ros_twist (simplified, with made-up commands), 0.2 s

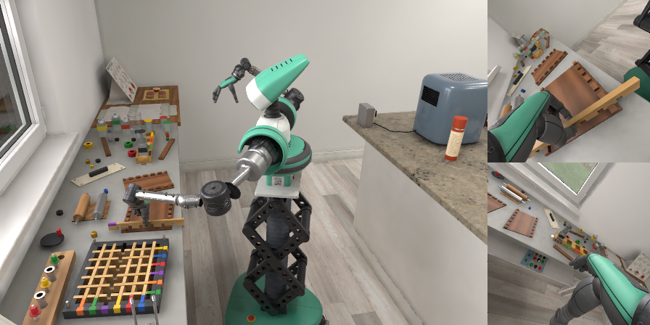R 319 -398 332, 1 1 -100, 99 17 1, 96, tips 15 -12 123, 21 106 124, 4 106 125, -13 107 122, -28 104 102. L 483 352 35, -1 1 -100, -30 95 1, 0, tips 15 -35 124, 16 -57 125, 6 -44 67, -10 -40 60, -21 -40 54. Base. Camera -175 1567 962, 18 -88 -44, -98 -20 -1

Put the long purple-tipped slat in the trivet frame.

right_twist: {linear: {x: 0.000, y: 0.000, z: 0.000}, angular: {x: 0.00, y: 0.00, z: 0.00}}
right_gripper: {position: 0.096}
right_thumb: {thumb_x: 0.000, thumb_y: 0.000, thumb_z: 0.000}
right_index: {index_x: 0.000, index_y: 0.000, index_z: 0.000}
right_middle: {middle_x: 0.000, middle_y: 0.000, middle_z: 0.000}
right_ring: {ring_x: 0.000, ring_y: 0.000, ring_z: 0.000}
right_little: {little_x: 0.000, little_y: 0.000, little_z: 0.000}
left_twist: {linear: {x: 0.000, y: 0.000, z: 0.088}, angular: {x: 0.00, y: 0.00, z: 0.00}}
left_gripper: {position: 0.000}
left_thumb: {thumb_x: 0.000, thumb_y: 0.000, thumb_z: 0.000}
left_index: {index_x: 0.000, index_y: 0.000, index_z: 0.000}
left_middle: {middle_x: 0.000, middle_y: 0.000, middle_z: 0.000}
left_ring: {ring_x: 0.000, ring_y: -0.005, ring_z: -0.007}
left_little: {little_x: -0.003, little_y: 0.001, little_z: -0.007}
cmd_vel: {linear: {x: 0.000, y: 0.000}, angular: {z: 0.00}}
